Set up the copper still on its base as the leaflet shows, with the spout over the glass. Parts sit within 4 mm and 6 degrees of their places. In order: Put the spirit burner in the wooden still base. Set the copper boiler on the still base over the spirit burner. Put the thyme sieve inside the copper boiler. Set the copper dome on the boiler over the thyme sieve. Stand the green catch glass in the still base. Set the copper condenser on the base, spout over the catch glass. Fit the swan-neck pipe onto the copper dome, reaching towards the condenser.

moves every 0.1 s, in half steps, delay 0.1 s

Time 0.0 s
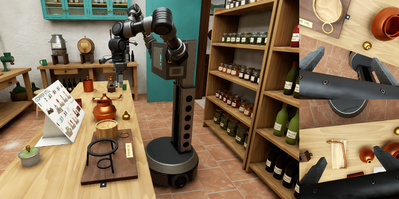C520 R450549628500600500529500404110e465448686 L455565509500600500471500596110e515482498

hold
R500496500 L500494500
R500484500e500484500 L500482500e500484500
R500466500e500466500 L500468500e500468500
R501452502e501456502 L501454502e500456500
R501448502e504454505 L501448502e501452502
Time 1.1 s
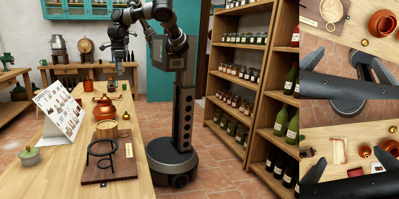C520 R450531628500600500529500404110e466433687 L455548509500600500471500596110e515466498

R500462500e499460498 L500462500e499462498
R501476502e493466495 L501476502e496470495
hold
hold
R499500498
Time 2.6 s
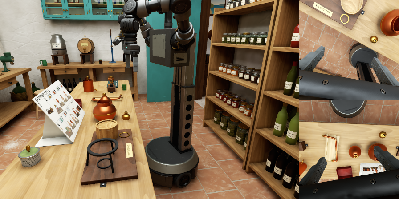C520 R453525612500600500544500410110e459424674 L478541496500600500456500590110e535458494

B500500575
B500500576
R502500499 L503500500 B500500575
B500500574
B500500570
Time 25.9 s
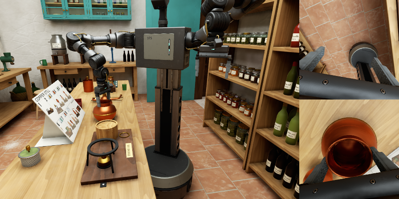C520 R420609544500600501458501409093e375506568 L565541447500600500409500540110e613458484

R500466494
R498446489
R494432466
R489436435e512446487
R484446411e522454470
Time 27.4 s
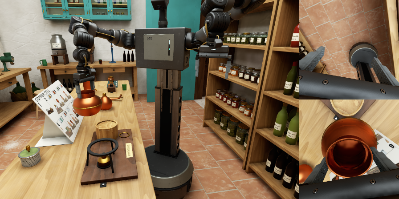C520 R410577494500600501458501409093e392484548 L565542447500600500409500540110e613458485

Re503498497
hold
hold
hold
hold
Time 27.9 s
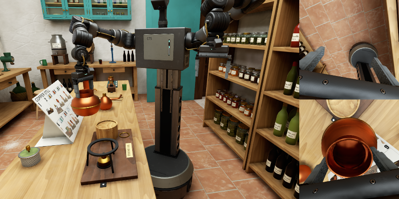C520 R410575492500600501458501409093e393484547 L565541447500600500409500540110e613458485

hold
R500496503
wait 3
B504500504
B514500514
B529501529
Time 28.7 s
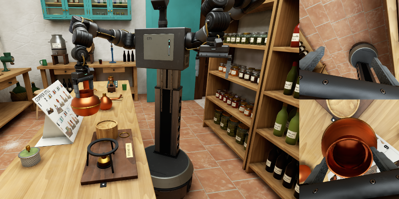C520 R410575491500600500458500409093e393484546 L566541447500600500408500540110e613458484

R503500492 L502504493 B543502543
B551502551
B554503553
B553503552
R502490506 B546502545
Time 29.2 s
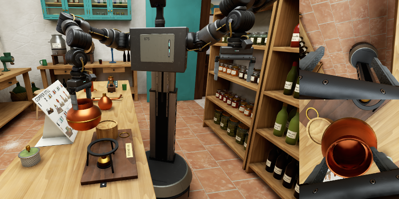C520 R423576447500600501475501403093e396484504 L584542431500600500403500523110e623458478

B535501533
B521501521
R497494508 L498496507 B507501511
L497496508 B500501516
L499494511 B499501531
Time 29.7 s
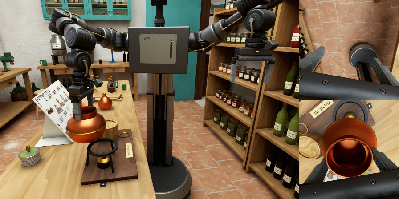C520 R433576426500600501484501401093e402484475 L595542425500600500401500514110e630458475

R505492503 B500501543
B500501543
B500501529
hold
R488496505 L490494503
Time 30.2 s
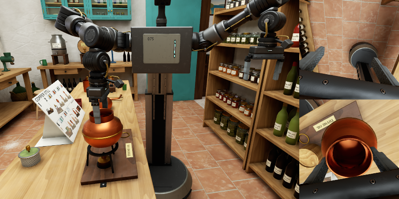C520 R453575417499600501497501400093e414484461 L613542437499600500400499501110e641458491

hold
hold
R506496500
hold
hold
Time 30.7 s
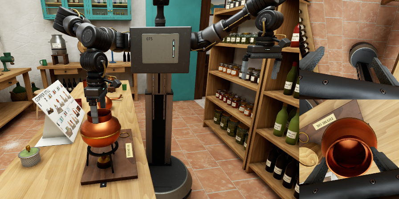C520 R450575418500600501496501400093e413484462 L611541437500600500400500502110e640458490

hold
hold
hold
R500506500 B500500500
R500516500500500503500
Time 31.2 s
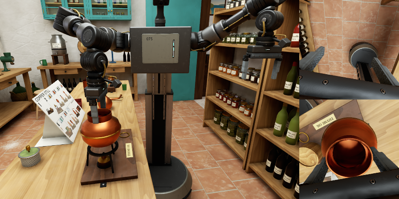C520 R450576418500600501496501400093e414484462 L611541437500600500400500502110e640458490

R498526501
R500528500
R500524503
R501516502
R501506502
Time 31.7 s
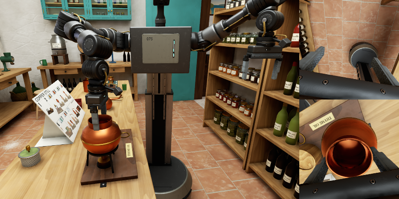C520 R450583418499600501496500400093e414489460 L611541437500600500400500502110e640458490

hold
hold
hold
R500500500500500500517
hold
hold
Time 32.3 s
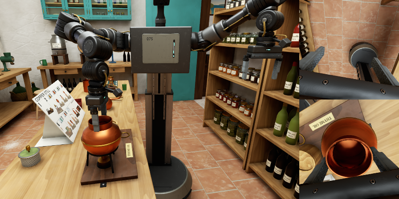C520 R450584418499600501496501400095e414489460 L611541437500600500400500502110e640458490

hold
hold
R498500501
R498494501
R498484501
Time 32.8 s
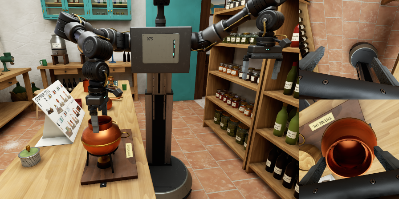C520 R450584418499600501496501400110e414490460 L611541437500600500400500502110e640458490

R498466501
R498446501
R476444502500510500500
R436462508500522500500
R406490510500532500500
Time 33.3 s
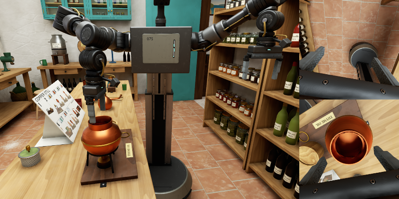C520 R446573418499600500492500400110e412484462 L611541437500600500400500502110e640458490

R390514510500538500500
R390530510500538500500
R394538509500536500500
R400542510500536500500
R400544510500534500500
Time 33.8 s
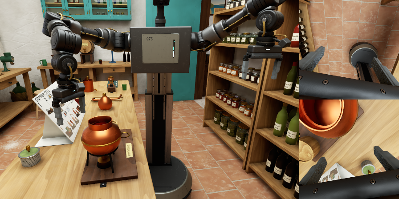C520 R418579421500600501459501409110e395488471 L611541437500600500400500502110e640458490

R397546512500536500500e458530528
R397546512498536501500e464528526
R397544509498534501500e468526525
R400544510498534501500
R397544509500536500500
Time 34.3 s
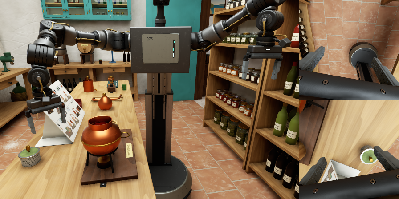C520 R391591424500600501432500426110e385496478 L611541437500600500400500502110e640458490

R400544510500534500500
R406542510498532501500e485548510
R421536507498528501500
R440526507498522501500
R463514503498514501500
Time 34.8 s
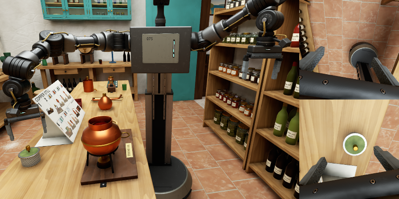C520 R367602426500600501414500449110e381507481 L611541437500600500400500502110e640458490

R480508501
R493502501500502500500
hold
R500500500
hold
hold
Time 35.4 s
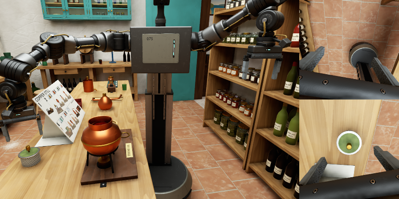C520 R363603426500600500412500453110e382509481 L611541437500600500400500502110e640458490

hold
hold
R502500499
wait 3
R500508500500500500460
R500520497500500500460
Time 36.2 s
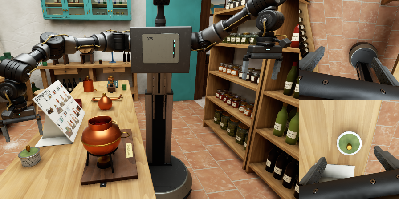C520 R363603426500600500412500453110e382509480 L611541437500600500400500502110e640458490

R500538497500500500460
R500550497500500500460
R500554500500500500460
R500548500498500501471
R500536500
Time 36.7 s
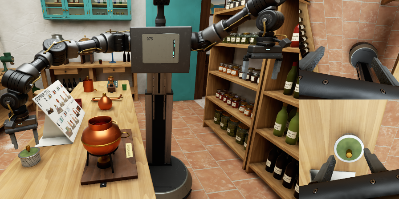C520 R364615426500600501412500453059e385516478 L611541437500600500400500502110e640458490

R500522500
R500510500
hold
hold
hold
R500500500499500498460
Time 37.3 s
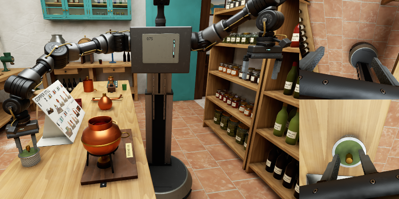C520 R364619426499600500412499453044e386521477 L611541437500600500400500502110e640458490

R500500500500500500460
R500500500500500500460
R500498500500500500465
hold
hold
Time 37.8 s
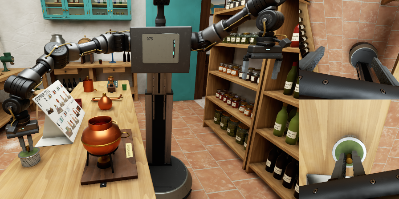C520 R364619426500600500412500453015e386521477 L611541437500600500400500502110e640458490

R500494500
R500484500
R503466500
R508446501
R527430498
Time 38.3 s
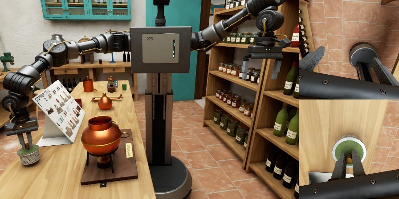C520 R364614426500600500412499453015e385518478 L611541437500600500400500502110e640458490

R554424496
R574422494
R581424493
R583424492
R583426492
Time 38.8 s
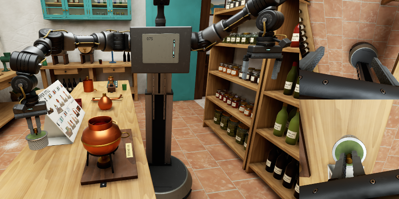C520 R380594424499600499412499453015e381504482 L611541437500600500400500502110e640458490

R586424492e518450487
R583426495e524436488
R583426495e531434484
R584424494e535438483
R583426492e542436482
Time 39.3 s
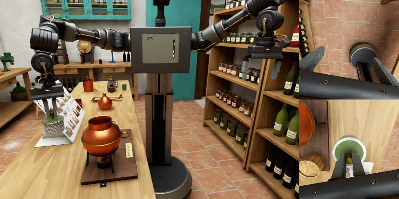C520 R402575422499600499412499453015e385490479 L611541437500600500400500502110e640458490

R584428491e548434482
R588434492e552440481
R594442493e555450479
R601456492e557466475
R606472491e562476471
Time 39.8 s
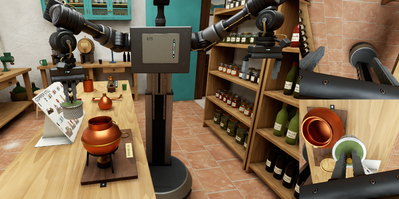C520 R426558420499600500412499453015e398474474 L611541437500600500400500502110e640458490

R598486492e566476472
R584494491e560480478
R564496495
R543498498
R520500499
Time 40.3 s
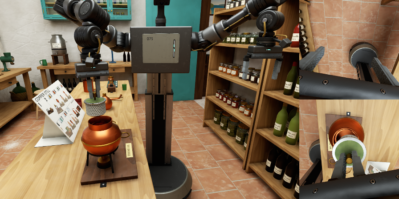C520 R448555418499600500412499453015e413469468 L611541437500600500400500502110e640458490

R506500498
hold
hold
hold
R501508502
R501520502
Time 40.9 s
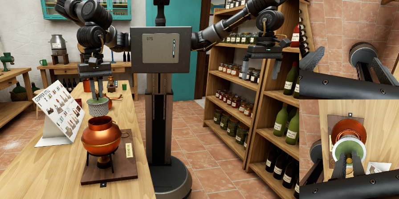C520 R449555417500600500412500453015e415469467 L611541437500600500400500502110e640458490

R501540502
R501558502
R500572500
R500574500
R500560500
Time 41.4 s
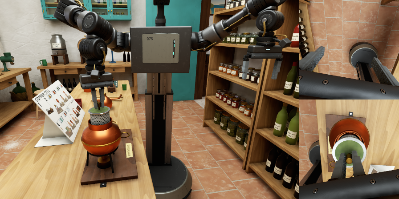C520 R450567418500600500412500453015e415476464 L611541437500600500400500502110e640458490

R500542500
R501530502500500500500
R500524503
R501520502
R501518502
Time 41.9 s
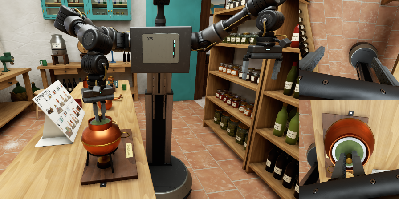C520 R450578418499600500412499453015e414484461 L611541437500600500400500502110e640458490

R501510502
hold
hold
R498502501500500500539
hold
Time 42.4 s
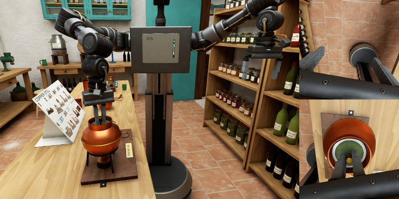C520 R450581418499600500412499453015e415485461 L611541437500600500400500502110e640458490

hold
hold
hold
hold
R501494502
R501486502
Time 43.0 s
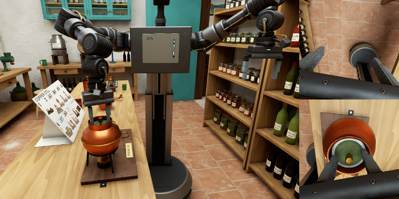C520 R450581418499600500412499453054e415486461 L611541437500600500400500502110e640458490

R500468500
R498450501e503462510
R490450519
R475466551
R462494575
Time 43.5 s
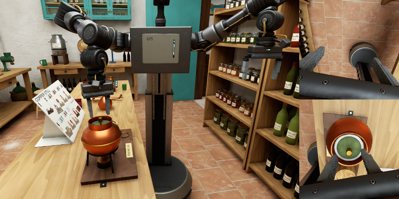C520 R449572419499600500412499453054e413479463 L611541437500600500400500502110e640458490

R454522584
R454542584502502499500
R458554583
R463558577
R465560573
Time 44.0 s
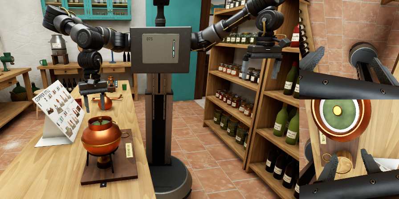C520 R438578440500600500411500454054e395482473 L611541437500600500400500502110e640458490

R467558568
R472550556500502500500e458546525
R478536542e470538520
R487524527
R493512514
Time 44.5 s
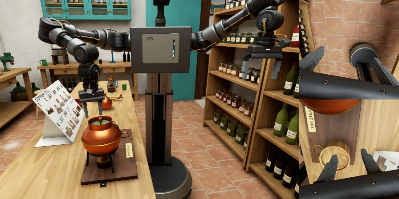C520 R431592456500600500411500455054e383493480 L611541437500600500400500502110e640458490

hold
hold
hold
R498500501
B497500497
